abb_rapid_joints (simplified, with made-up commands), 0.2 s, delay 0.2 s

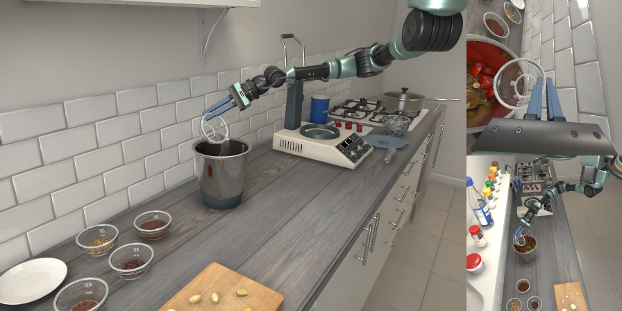R joints 100 70 -99 99 -118 24 -53, 552 -305 287, 87 -2 -49, 41 -50 76, 7. Torso joints 841. Camera 623 750 575, -13 -92 -38, -99 14 0
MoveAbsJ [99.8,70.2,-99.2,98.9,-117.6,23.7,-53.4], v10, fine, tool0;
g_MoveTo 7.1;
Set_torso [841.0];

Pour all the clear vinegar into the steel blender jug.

MoveAbsJ [103.3,69.6,-104.7,101.2,-120.5,11.5,-62.7], v150, fine, tool0;
g_MoveTo 0.2;
